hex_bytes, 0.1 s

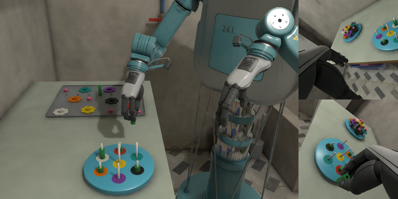R -41 399 688, 0 100 1, -41 1 -91, 6, tips 15 35 124, 24 57 126, 6 56 126. L 213 299 548, 0 100 0, 69 0 72, 96, tips 15 12 123, 21 -106 124, 4 -106 125. Base. Camera 1290, 1 44 90, 100 -2 0

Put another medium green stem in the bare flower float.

88D8E37FA7FF8037B2FFF800800800800800800800800800800800800800800800000800800800800800800800800800800800800
